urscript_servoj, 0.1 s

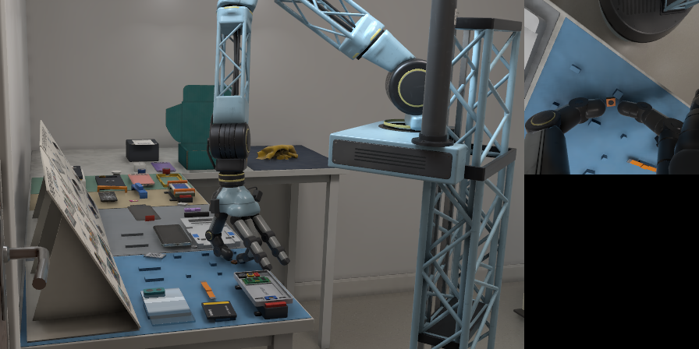R joints -26 50 31 129 -67 20 -58, 324 387 812, -8 2 -100, -98 17 9, 17, tips 0 -21 158, 30 125 157, 0 19 160, -30 125 157. Torso joints 572. Base. Camera -504 1652 1336, 50 -84 -21, -85 -52 3
servoj([-0.4479, 0.8679, 0.5350, 2.2491, -1.1631, 0.3537, -1.0036])
rq_move(227)
set_thumb([0.000, -0.021, 0.158])
set_index([0.030, 0.125, 0.157])
set_middle([0.000, 0.019, 0.160])
set_ring([-0.030, 0.125, 0.157])
set_torso([0.572])
set_base([0.000, 0.000, 0.0000])

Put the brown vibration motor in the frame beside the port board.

servoj([-0.4583, 0.8728, 0.5221, 2.2472, -1.1747, 0.3437, -0.9919])
rq_move(228)
set_index([0.030, 0.124, 0.157])
set_middle([0.000, 0.019, 0.161])
set_ring([-0.030, 0.124, 0.158])
set_base([0.000, 0.000, 0.0001])
